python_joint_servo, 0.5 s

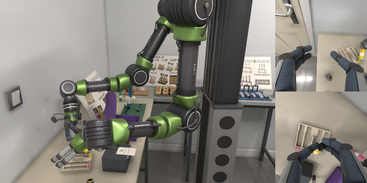R joints -25 26 66 35 -89 84, 570 60 964, 13 -3 -99, 48 -87 9, 9, tips 0 -14 145, 12 10 145, -12 14 146. L joints 38 -7 111 62 -102 38, 503 330 1069, 75 -14 -64, -17 -98 0, 49, tips 0 34 145, 12 -32 147, -12 -33 146. Torso joints 799. Base. Camera 216 977 1531, 4 -94 -34, -100 -3 -2
right.servo_j([-0.429, 0.453, 1.147, 0.612, -1.559, 1.465])
right.gripper.move(0.009)
right.move_thumb(0.000, -0.014, 0.145)
right.move_index(0.012, 0.010, 0.145)
right.move_middle(-0.012, 0.014, 0.146)
left.servo_j([0.667, -0.114, 1.937, 1.090, -1.780, 0.667])
left.gripper.move(0.049)
left.move_thumb(0.000, 0.034, 0.145)
left.move_index(0.012, -0.032, 0.147)
left.move_middle(-0.012, -0.033, 0.146)
torso.move(0.799)
base.move(0.000, 0.000, 0.000)

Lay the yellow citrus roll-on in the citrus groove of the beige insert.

right.servo_j([-0.438, 0.483, 1.081, 0.615, -1.550, 1.459])
right.gripper.move(0.000)
right.move_thumb(0.000, -0.008, 0.142)
right.move_index(0.012, 0.008, 0.145)
right.move_middle(-0.012, 0.006, 0.143)
left.servo_j([0.667, -0.114, 1.935, 1.091, -1.781, 0.666])
left.gripper.move(0.050)
left.move_index(0.012, -0.032, 0.146)
left.move_middle(-0.012, -0.032, 0.146)
